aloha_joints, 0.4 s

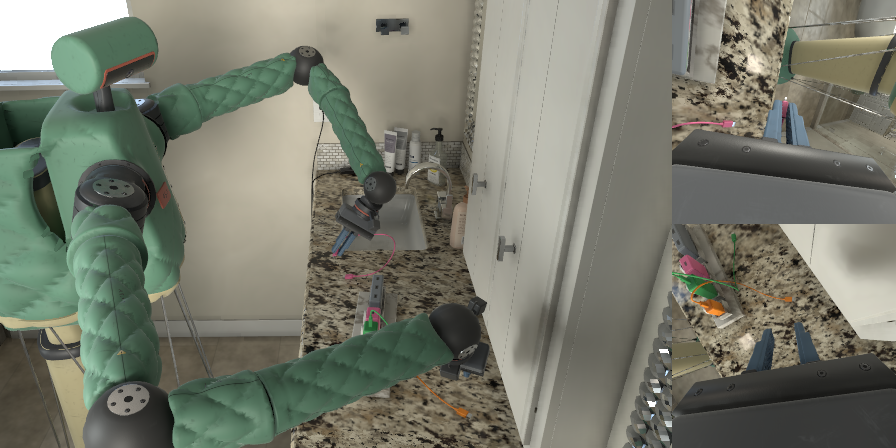R joints 73 82 -77 105 -72 62 -42, 715 -528 251, 25 46 -85, 85 -53 -3, 30. L joints 100 32 -120 110 -53 72 -35, 578 50 170, -57 -8 -82, -82 14 56, 8. Torso joints 825. Base. Camera 372 -1354 1074, 12 86 -50, 99 -15 -2
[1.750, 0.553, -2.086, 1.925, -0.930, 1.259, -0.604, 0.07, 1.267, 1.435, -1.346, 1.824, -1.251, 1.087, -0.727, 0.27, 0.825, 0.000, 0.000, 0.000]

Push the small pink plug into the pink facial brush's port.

[1.790, 0.530, -2.123, 1.945, -0.838, 1.099, -0.218, 0.00, 1.267, 1.435, -1.346, 1.824, -1.251, 1.088, -0.726, 0.27, 0.824, 0.000, 0.000, 0.000]
